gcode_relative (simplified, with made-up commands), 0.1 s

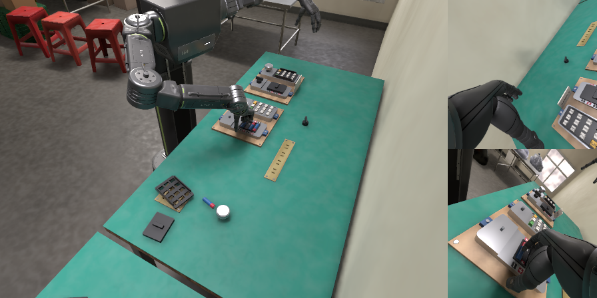R 426 -43 44, 3 -8 -100, -31 95 -8, 37, tips 13 5 105, 12 72 105, 5 37 62, -8 34 55, -18 33 49. L 326 465 264, 0 0 -100, -100 0 0, 81, tips 13 10 103, 18 -89 104, 3 -90 105, -11 -90 102, -24 -88 86. Base. Camera 985 -664 763, -51 48 -72, 69 73 0

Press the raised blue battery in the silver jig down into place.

T1 G91 G1 X0.0 Y0.0 Z0.0 A0.0 B0.0 C0.0 S36.8
